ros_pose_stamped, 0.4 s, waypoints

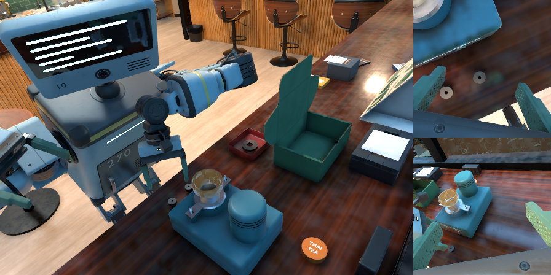R 344 -283 322, 77 48 -42, 51 -86 -7, 110. L 361 -41 112, 21 -19 -96, -59 -80 3, 92. Base. Camera 846 -325 650, -58 55 -60, 74 66 -12
right_pose: {position: {x: 0.3440, y: -0.2828, z: 0.3221}, orientation: {x: -0.818, y: -0.205, z: -0.510, w: 0.168}}
right_gripper: {position: 0.1100}
left_pose: {position: {x: 0.3612, y: -0.0415, z: 0.1119}, orientation: {x: 0.941, y: -0.307, z: 0.132, w: 0.059}}
left_gripper: {position: 0.0923}
base: {forward: 0.0000, left: 0.0000, turn_left: 0.000}

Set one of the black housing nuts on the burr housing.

right_pose: {position: {x: 0.3441, y: -0.2829, z: 0.3221}, orientation: {x: -0.818, y: -0.206, z: -0.511, w: 0.168}}
left_pose: {position: {x: 0.3514, y: -0.0413, z: 0.0560}, orientation: {x: 0.948, y: -0.319, z: 0.002, w: 0.001}}
base: {forward: -0.0001, left: 0.0001, turn_left: 0.000}
